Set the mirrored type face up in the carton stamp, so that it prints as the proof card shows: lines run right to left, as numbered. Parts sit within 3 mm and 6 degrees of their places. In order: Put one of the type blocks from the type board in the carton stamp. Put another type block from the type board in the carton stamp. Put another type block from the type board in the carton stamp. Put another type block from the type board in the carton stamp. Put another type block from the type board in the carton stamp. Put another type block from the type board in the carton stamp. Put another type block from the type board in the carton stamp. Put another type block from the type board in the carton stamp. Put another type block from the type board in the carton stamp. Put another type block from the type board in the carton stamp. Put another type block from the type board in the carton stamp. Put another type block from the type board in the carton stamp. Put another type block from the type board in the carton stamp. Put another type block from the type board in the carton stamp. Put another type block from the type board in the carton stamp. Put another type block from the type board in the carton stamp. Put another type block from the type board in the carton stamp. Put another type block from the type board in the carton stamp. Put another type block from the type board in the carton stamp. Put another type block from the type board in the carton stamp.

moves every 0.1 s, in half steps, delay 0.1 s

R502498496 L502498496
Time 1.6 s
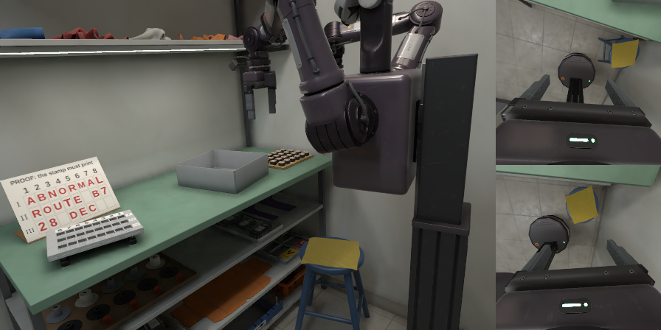C516 R581543577500600500554500584110e644473534 L508534499500600500554500584110e521458417

B501499504
B505498516
L499500497 B511496531
B515495545
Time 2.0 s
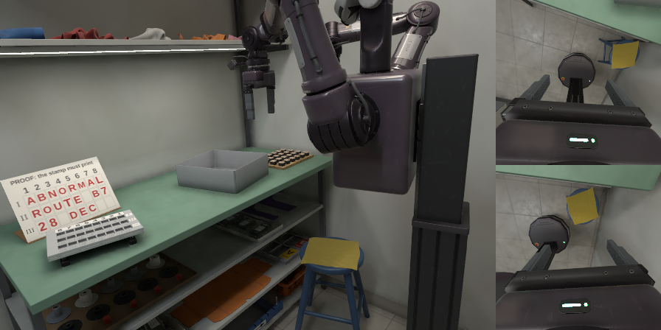C516 R574542578500600500550500586110e638473539 L505534496500600500550500586110e521458416

B519494557
B522493564
R500498496 B523492568
B523492569
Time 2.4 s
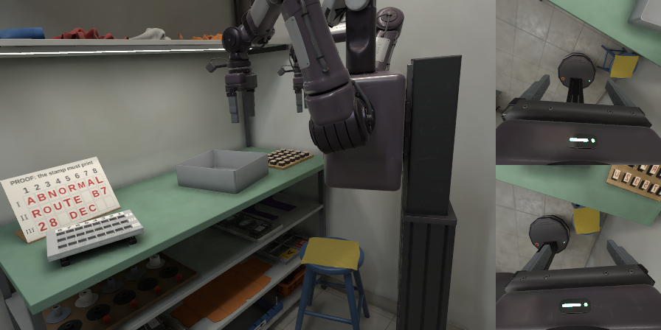C516 R542543581500600499533500595110e613473554 L490534488500600500533500595110e522458411

B522493566
B519494559
B516495549
B512496536
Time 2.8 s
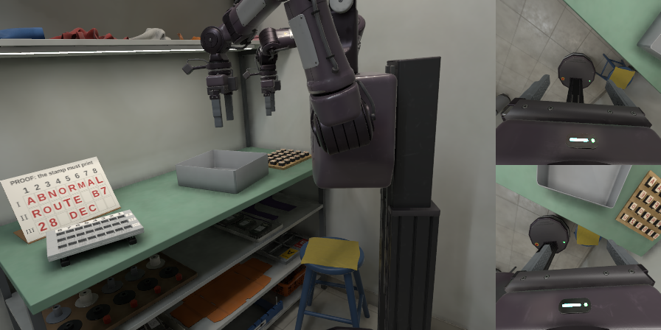C516 R513543577501600500515500599110e588473564 L479534476500600500515500599110e525458406

B507497521
hold
hold
hold
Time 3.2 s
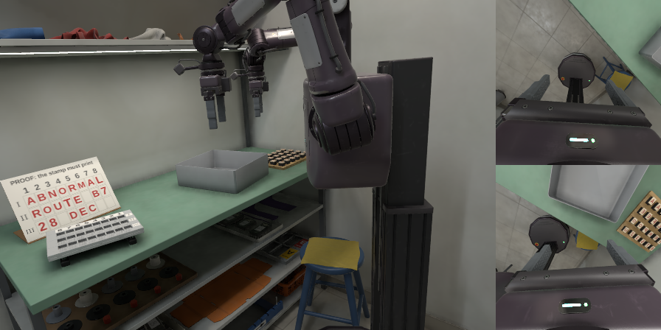C516 R507543576500600500511500599110e583473565 L477534473500600500511500599110e526458405

hold
hold
hold
hold
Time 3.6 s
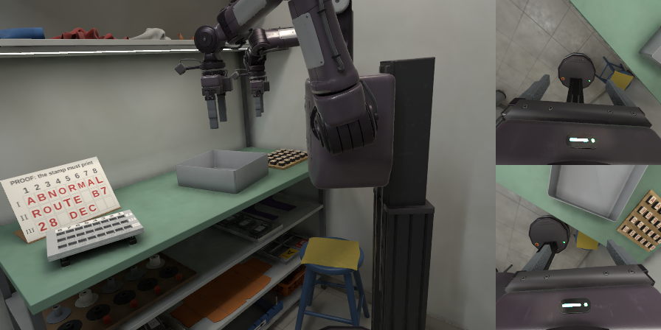C516 R507543576500600500511500599110e582473565 L477534473500600500511500599110e525458406

hold
R512498512500482500460
R519498531500460500460
R527498552500438500460
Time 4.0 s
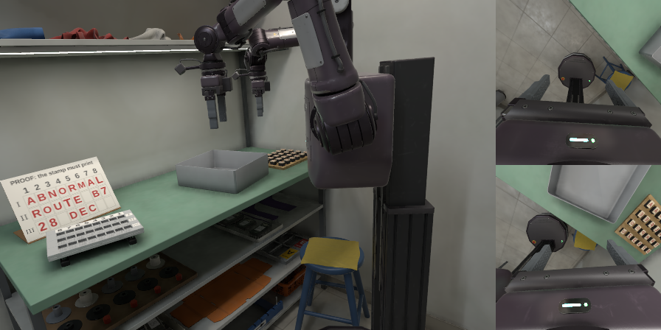C516 R509543580500600499496501600105e583472564 L477534473500600500511500599110e525458406

R532498570500420500460 L501500498
R532498579500412500460e496496498
R529500581502412501462e490502508
R523504583502412501500e479498508
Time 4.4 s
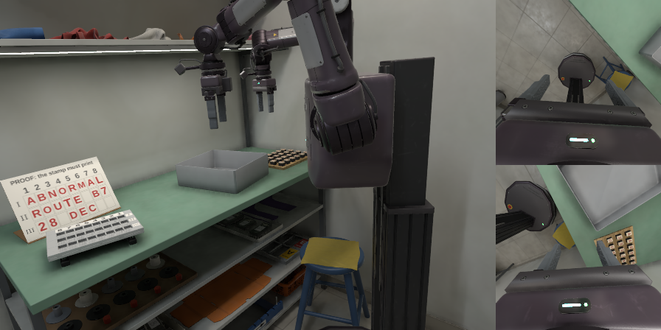C516 R515543597500600499437501578070e583471563 L477534473500600500511500599110e525458406

R516504584502412501500e466492507
R509506586502410501500e454490510
R505512586502410501500
R497518582503412499500e443504524
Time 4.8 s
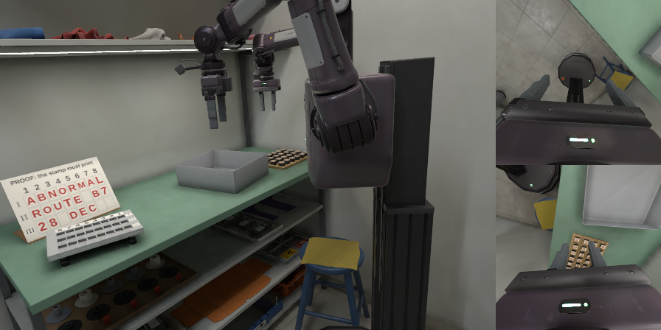C516 R517545619500600499401500512038e574469565 L477534473500600500511500599110e525458405

R491522582503412499500e438514533
R486528579500412500500e438522540
R482534578500412500500e437530542
R478542571502412501500e438534540
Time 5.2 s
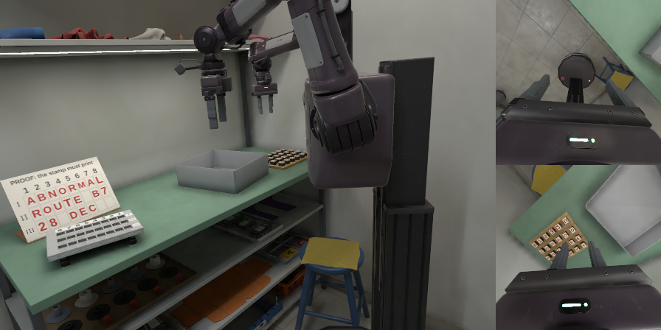C516 R514551635501600500411501455038e561474573 L477534473500600500511500599110e525458405

R474548565501410503500
R473554558499410502500
R474562552500412500500
R476570544502412501500
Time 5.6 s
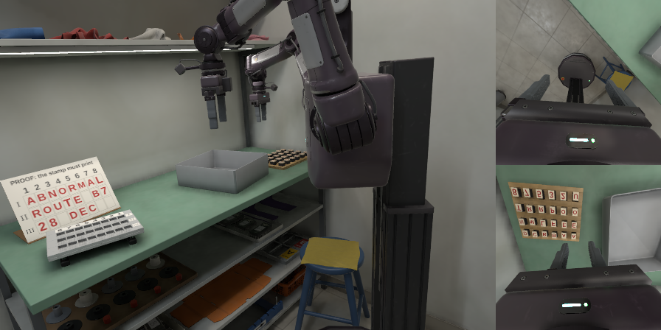C516 R508563649501600499459500409038e547481578 L477534473500600500511500599110e526458405

R477576536501412503500
R480580528501412503500
R486582520501412503500
R491582511499412502500
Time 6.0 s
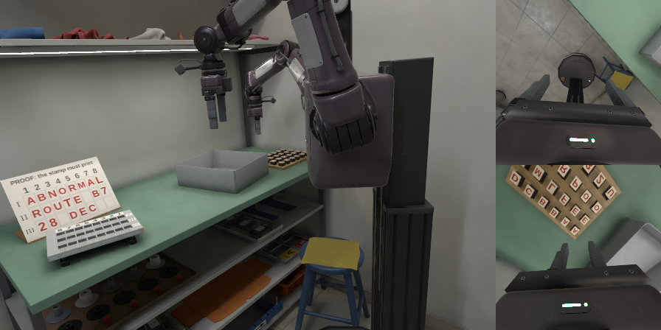C516 R504581657501600500526500403038e540490583 L477534473500600500511500599110e526458405

R494576504499414502500
R496558500502430501500
R499534497502452501500
R502514496499476502500
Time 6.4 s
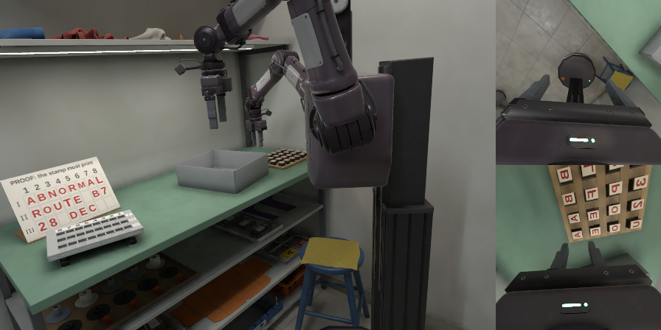C516 R503594658501600500572500430038e536495585 L477534473500600500511500599110e526458405

R502504496499492502500
hold
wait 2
R503496497
hold
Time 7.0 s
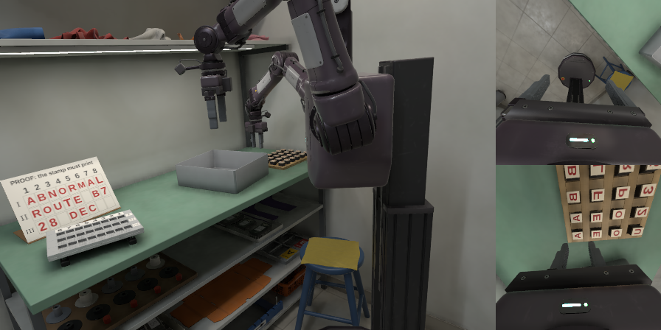C516 R503595658500600500574500433038e536496586 L477534473500600500511500599110e526458405

hold
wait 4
R502496495
hold
R504496495
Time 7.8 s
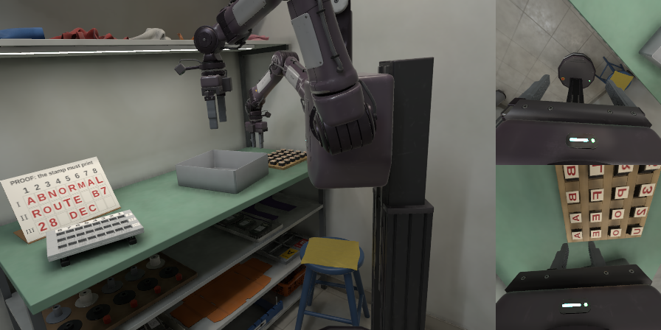C516 R503595658500600500574500433038e537496585 L477534473500600500511500599110e526458405

hold
hold
R500512500
R501528503
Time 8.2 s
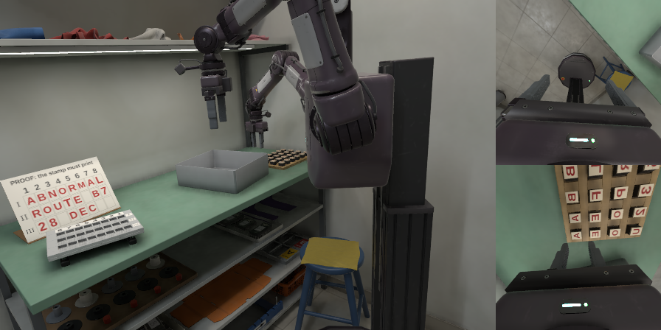C516 R503596658500600500574500433038e536496586 L477534473500600500511500599110e526458405

R502546501
R500554500
R503550497
R503538497
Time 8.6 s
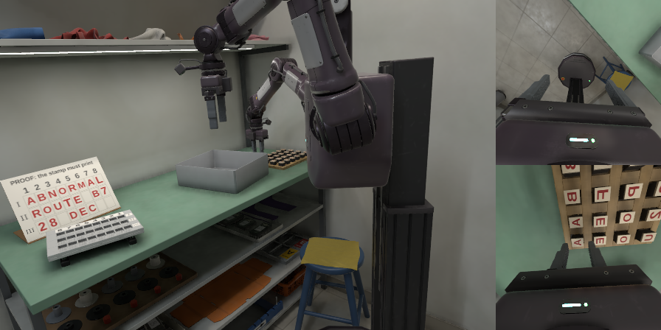C516 R503607658500600500574500433038e535503589 L477534474500600500511500599110e526458405

R502524496
R502512496
R501504498
hold
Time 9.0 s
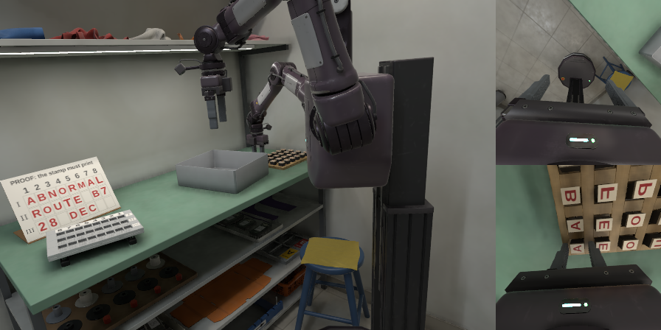C516 R503612658500600500574500433038e534506589 L477534473500600500511500599110e526458405

hold
R502498496500500500482
hold
hold
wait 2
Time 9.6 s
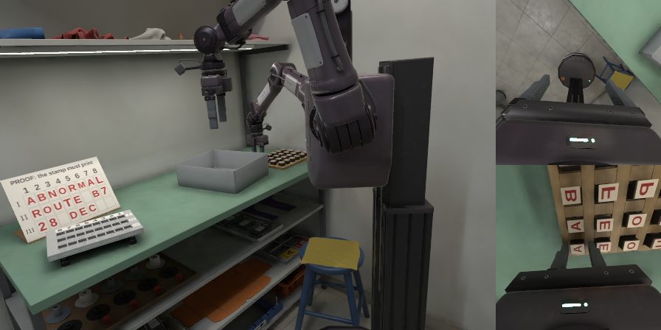C516 R503612658500600500574500433026e534506589 L477534473500600500511500599110e526458405

R503496497
R503494497
R502484496500500500493
R502470496500500500504
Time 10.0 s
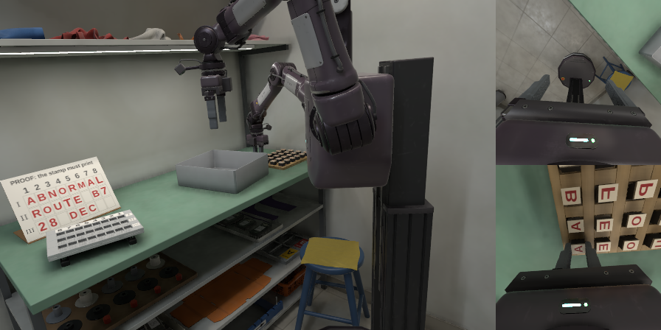C516 R503611658500600500574500433026e535505589 L477534473500600500511500599110e526458405

R502450495
R501434494500502500500
R498426490500504500500
R496424485500506500500
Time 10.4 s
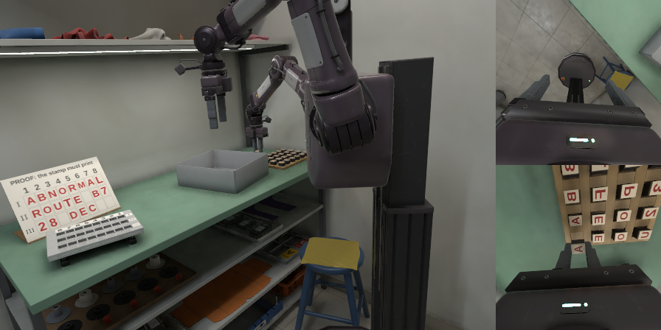C516 R503598658500600500573500431026e536497586 L477534473500600500511500599110e526458405

R492428474500512500500
R487434466500518500500e507460479
R482448452501524498500e508464477
R477462441501528498500
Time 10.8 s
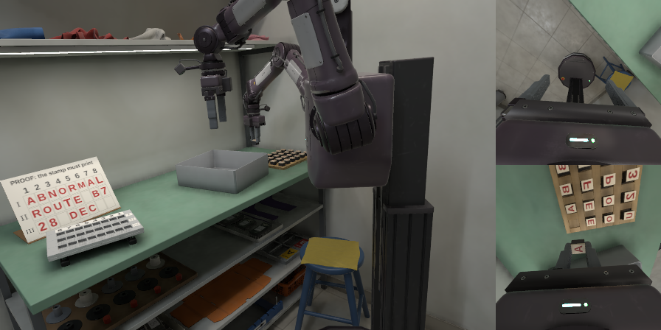C516 R500584650500600500563500422026e539486580 L477534473500600500511500599110e525458405

R474480433498532499500
R472492432497534501500
R474498437500532500500
R477498443500528500500
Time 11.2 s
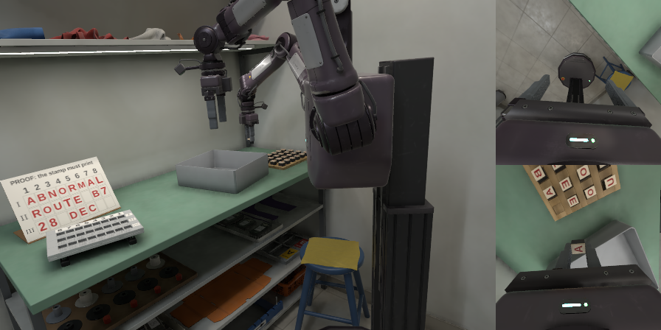C516 R493582636500600500542500409026e541481576 L477534473500600500511500599110e526458405

R484498458500520500500e511500505
R490496473500512500500e509506509
R497498488
R500498496500502500500
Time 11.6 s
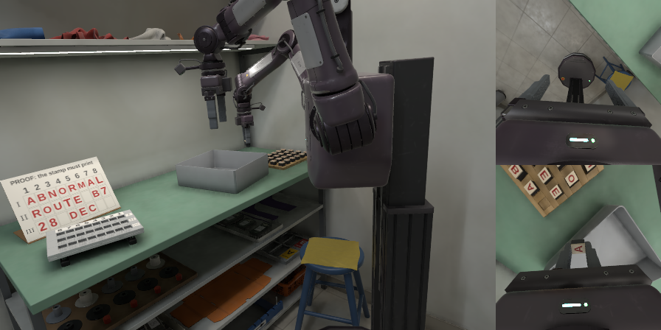C516 R491582630500600500532500405026e544480577 L477534473500600500511500599110e525458405

hold
hold
hold
B502502507
B505505518
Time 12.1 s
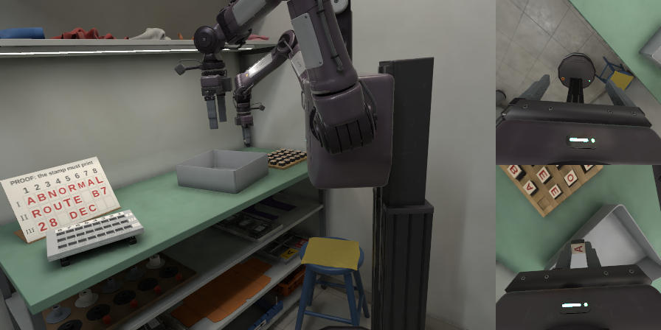C516 R490581630501600500531500405026e542480576 L477534473500600500511500599110e526458405

B509508531
B512511542
B515514553
B518516561
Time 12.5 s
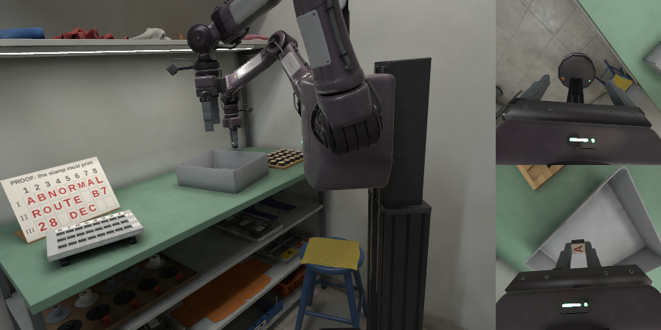C516 R468581617500600500541500409026e523480568 L472534460500600500500500600110e528458395

B519517567
B520519571
B520520574
B520519574
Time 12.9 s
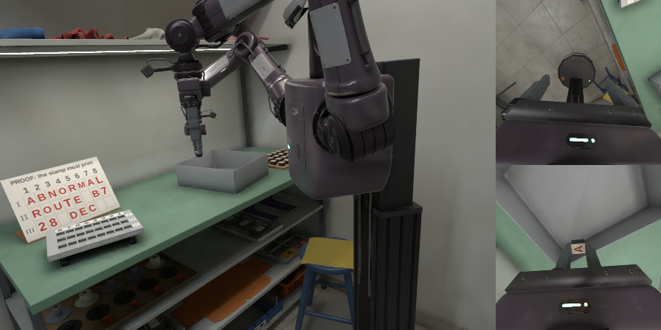C516 R429582584501600500560500420026e492480547 L466534431500600500479500598110e535458380

B520518571
B519518566
B517516560
B514513551
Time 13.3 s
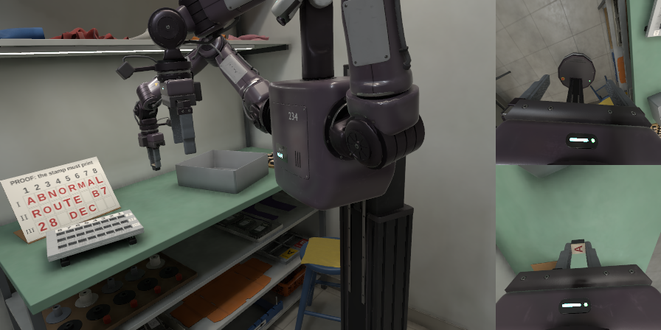C516 R397582543501600500576500435026e468480522 L466534402500600500458500591110e545458367

R505498502499500502500 B512511541
R505498502 B509508530
B505504518
hold
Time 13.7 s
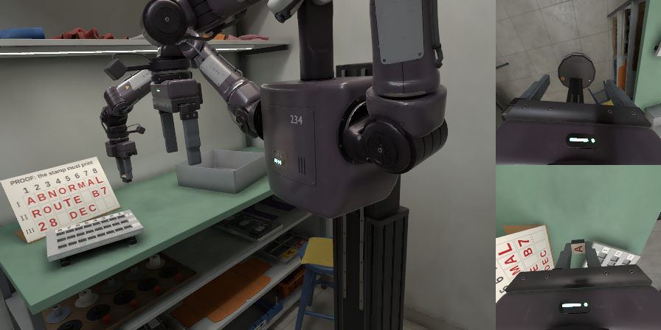C516 R385581518500600500583500444026e459480509 L470534386500600500448500585110e550458362

hold
hold
hold
hold
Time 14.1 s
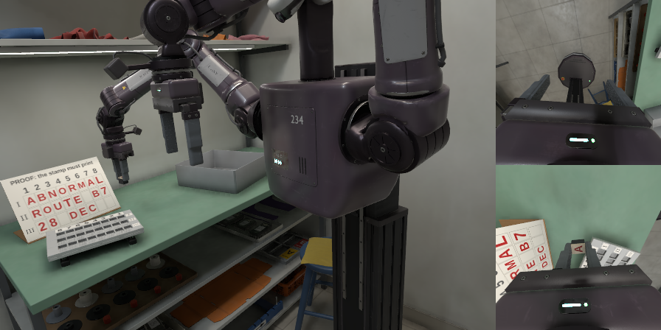C516 R384582518500600500583500444026e459480509 L470534387500600500448500585110e550458362

hold
R503498499
hold
hold
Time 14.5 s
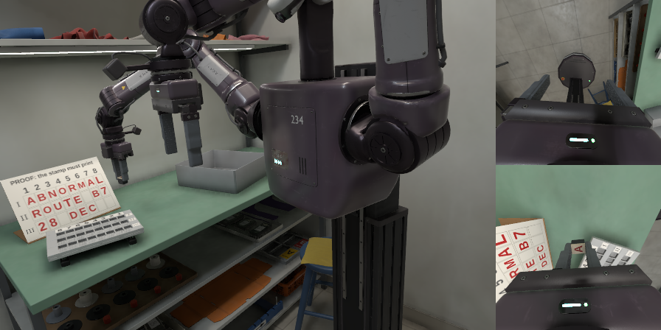C516 R384581517500600500583500444026e459480509 L470534386500600500448500585110e550458362

hold
R506498483500508500500e498506505
R510498463500516500500e499508511
R514500445500524500500e498506508
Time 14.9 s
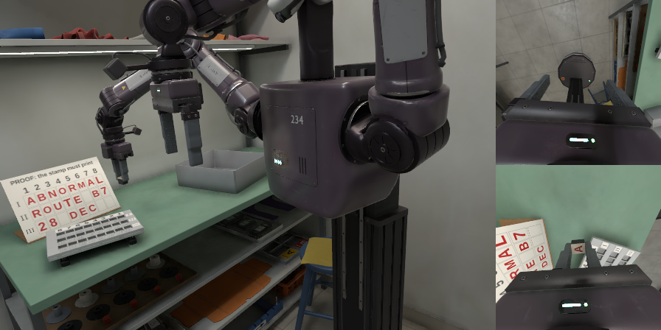C516 R385582515500600500580500441026e459481510 L470534386500600500448500585110e550458362

R517504429500532500500e497506503
R518516422500536500500
R516528426500534500500
R513544442500526500500
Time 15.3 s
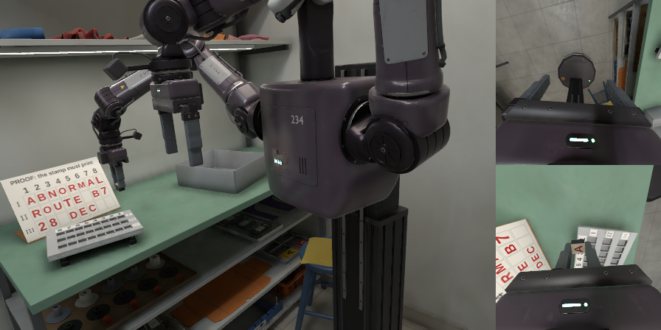C516 R388584499500600500564500423026e458483511 L470534386500600500448500585110e550458362

R511552461500518500500
R508544477498512499500
R506528492
R503510497
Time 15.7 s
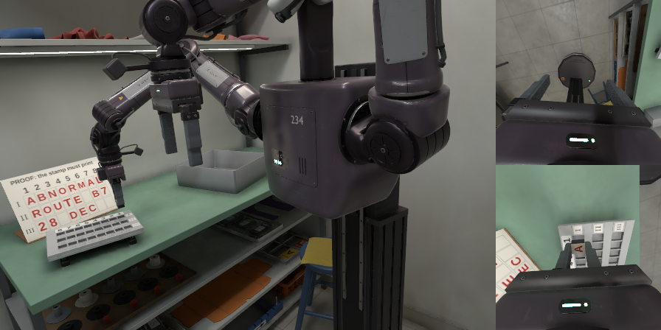C516 R389595492501600500553499415026e454488512 L470534386500600500448500585110e550458362

R503500499
hold
hold
hold
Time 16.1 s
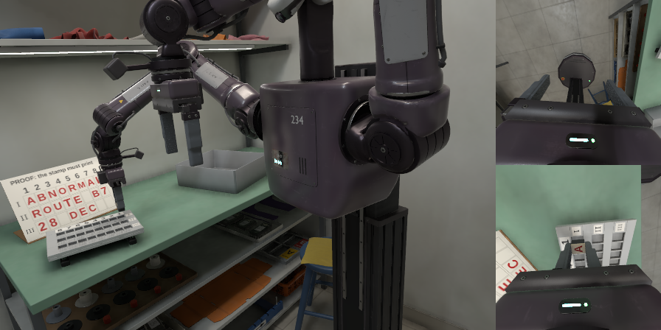C516 R389596492501600500553499416026e454488512 L470534386500600500448500585110e550458362

hold
hold
R500512500
R496526498
R498530499
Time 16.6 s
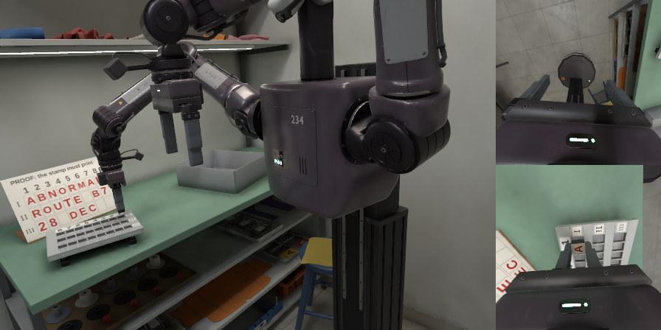C516 R389599492501600500553499416026e452489511 L470534386500600500448500585110e550458362

R501524498
R503518499501500503500
R504512500501500503512
R504504500500500500500
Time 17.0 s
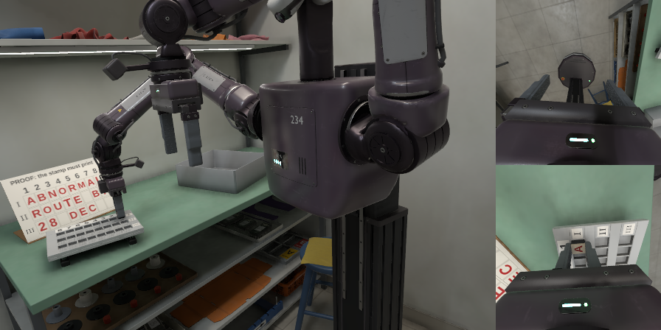C516 R388604492500600500553500415026e451492511 L470534386500600500448500585110e550458362

hold
R502500501
hold
hold
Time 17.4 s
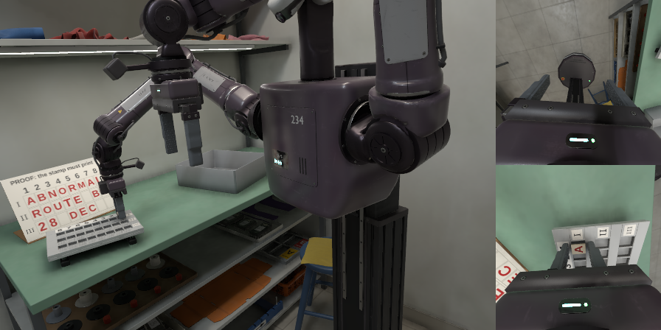C516 R388604492501600500553500416038e450492511 L470534386500600500448500585110e550458362

hold
hold
R504474500
R503448503
R504428526
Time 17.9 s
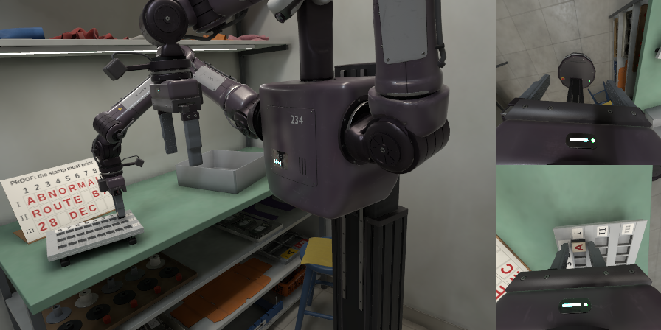C516 R388599492501600500553500416038e453489511 L470534386500600500448500585110e550458362

R507422552
R509436577
R507460596500498500500
R505476604500486500500
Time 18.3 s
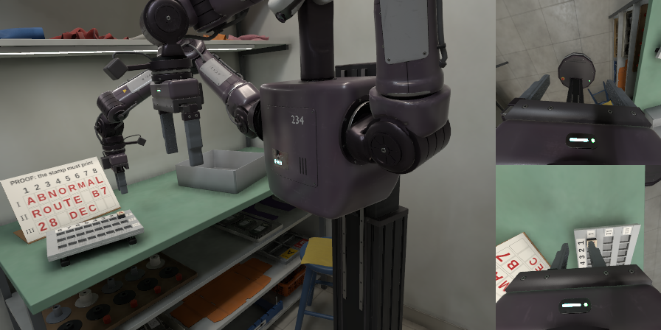C516 R389585508500600500554499416038e461484515 L470534386500600500448500585110e550458362

R507486604500472500500
R509494605502468501500
R509496605502468501500
R509496605500466500500
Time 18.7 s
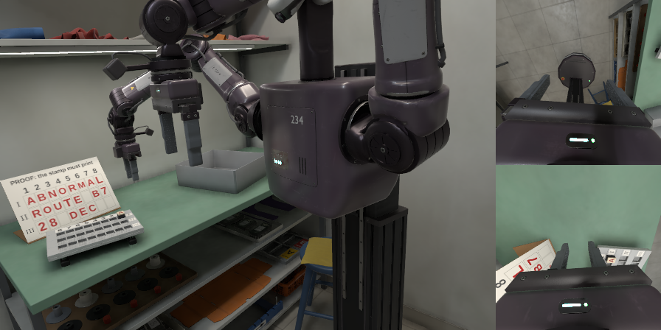C516 R390584535500600500574499433038e463483517 L470534386500600500448500585110e550458362

R509498605500466500500
R508500607502468501500
R508500607502468501500
R509498605502468501500
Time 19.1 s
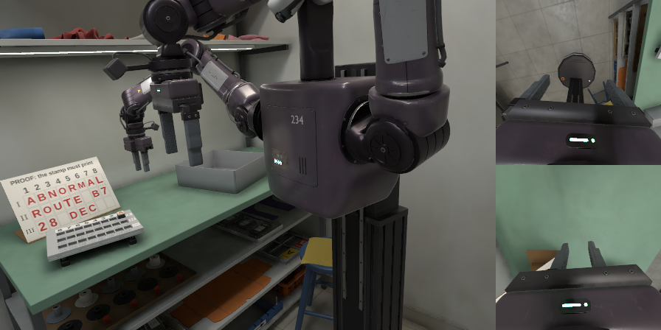C516 R391584556500600500587499451038e460488519 L470534386500600500448500585110e550458362

R508498603502468501500
R508498603500468500500
R508498598500466500500
R507498576502466501500
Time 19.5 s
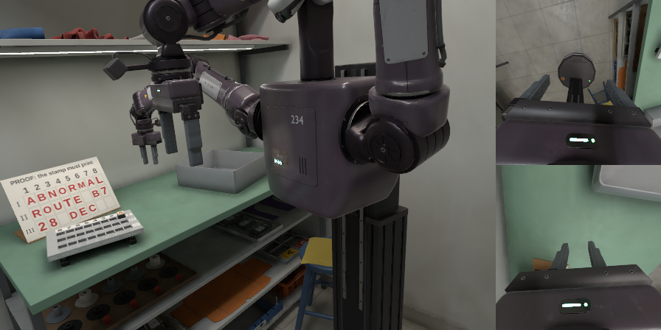C516 R392584580501600500597499475038e455499523 L470534386500600500448500585110e550458362

R506498549502470501500
R505496522502482501500
hold
hold
